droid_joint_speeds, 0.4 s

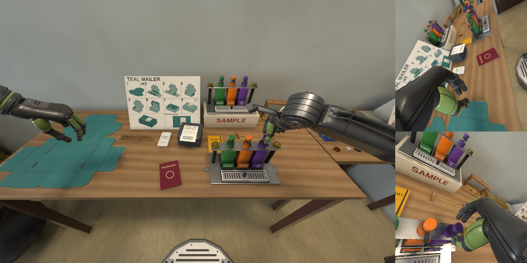R joints 86 60 -74 126 55 -98 81, 462 -264 182, 4 -4 -100, 92 -38 5, 34, tips 15 22 124, 23 71 125, 6 72 125, -10 41 62, -22 40 57. L joints 97 85 -76 96 121 -85 -47, 399 398 237, 0 0 -100, -47 88 -1, 14, tips 15 -32 124, 23 -61 126, 7 -61 125, -10 -40 66, -21 -39 59. Torso joints 364. Base. Head 0 43. Camera 104 1 538, 73 0 -68, 0 -100 0

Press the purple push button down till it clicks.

[0.05, -0.02, 0.07, -0.18, 0.13, 0.03, -0.17, 0.64, 0.000, 0.000, 0.000, 0.000, 0.000, 0.000, 0.000, 0.000, 0.000, 0.000, 0.000, 0.005, -0.001, 0.000, 0.003, 0.00, 0.00, 0.00, 0.00, 0.00, 0.00, 0.00, 0.86, 0.000, 0.000, 0.000, 0.000, 0.000, 0.000, 0.000, 0.000, 0.000, 0.000, 0.000, 0.000, 0.000, 0.000, 0.000, 0.000, 0.000, 0.000, 0.000, 0.00, 0.00]
